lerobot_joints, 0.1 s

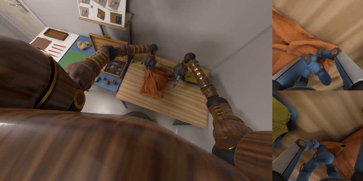R joints 40 45 -78 74 44 -89 -60, 717 -239 46, -4 0 -100, 0 100 0, 0, tips 0 -7 177, 140 0 161, 0 12 179, 26 0 113. L joints 20 60 -96 62 64 -72 -42, 746 76 28, 0 1 -100, 0 100 1, 4, tips 0 9 176, -26 0 114, 0 -15 180, -140 0 160. Torso joints 493. Base. Head 18 69. Camera 92 17 931, 34 12 -93, 31 -95 0
{"right_j1.pos": 40.3, "right_j2.pos": 44.9, "right_j3.pos": -77.7, "right_j4.pos": 74.5, "right_j5.pos": 44.4, "right_j6.pos": -89.2, "right_j7.pos": -60.0, "right_grip.pos": 0, "right_thumb_x.pos": 0.0, "right_thumb_y.pos": -6.8, "right_thumb_z.pos": 176.8, "right_index_x.pos": 140.2, "right_index_y.pos": 0.0, "right_index_z.pos": 160.8, "right_middle_x.pos": 0.3, "right_middle_y.pos": 12.2, "right_middle_z.pos": 179.2, "right_ring_x.pos": 25.8, "right_ring_y.pos": 0.0, "right_ring_z.pos": 113.3, "left_j1.pos": 20.4, "left_j2.pos": 59.7, "left_j3.pos": -96.0, "left_j4.pos": 62.4, "left_j5.pos": 64.4, "left_j6.pos": -71.7, "left_j7.pos": -41.9, "left_grip.pos": 2, "left_thumb_x.pos": 0.0, "left_thumb_y.pos": 8.8, "left_thumb_z.pos": 176.5, "left_index_x.pos": -26.2, "left_index_y.pos": 0.0, "left_index_z.pos": 113.9, "left_middle_x.pos": -0.1, "left_middle_y.pos": -14.5, "left_middle_z.pos": 180.0, "left_ring_x.pos": -140.1, "left_ring_y.pos": 0.0, "left_ring_z.pos": 160.4, "t1.pos": 493.0, "forward.pos": 0.0, "left.pos": 0.0, "turn_left.pos": 0.0, "pan.pos": 18.3, "tilt.pos": 68.6}

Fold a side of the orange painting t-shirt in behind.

{"right_j1.pos": 40.3, "right_j2.pos": 45.0, "right_j3.pos": -77.7, "right_j4.pos": 74.5, "right_j5.pos": 44.4, "right_j6.pos": -89.2, "right_j7.pos": -60.0, "right_grip.pos": 0, "right_thumb_x.pos": 0.0, "right_thumb_y.pos": -3.7, "right_thumb_z.pos": 175.2, "right_index_x.pos": 139.9, "right_index_y.pos": 0.0, "right_index_z.pos": 160.9, "right_middle_x.pos": -0.5, "right_middle_y.pos": 5.6, "right_middle_z.pos": 175.9, "right_ring_x.pos": 25.8, "right_ring_y.pos": 0.0, "right_ring_z.pos": 114.1, "left_j1.pos": 20.4, "left_j2.pos": 59.7, "left_j3.pos": -96.1, "left_j4.pos": 62.4, "left_j5.pos": 64.4, "left_j6.pos": -71.7, "left_j7.pos": -41.9, "left_grip.pos": 5, "left_thumb_x.pos": 0.0, "left_thumb_y.pos": 11.5, "left_thumb_z.pos": 176.3, "left_index_x.pos": -26.2, "left_index_y.pos": 0.0, "left_index_z.pos": 113.6, "left_middle_x.pos": -0.1, "left_middle_y.pos": -19.5, "left_middle_z.pos": 180.7, "left_ring_x.pos": -140.3, "left_ring_y.pos": 0.0, "left_ring_z.pos": 160.3, "t1.pos": 493.0, "forward.pos": 0.1, "left.pos": 0.0, "turn_left.pos": 0.0, "pan.pos": 18.3, "tilt.pos": 68.6}
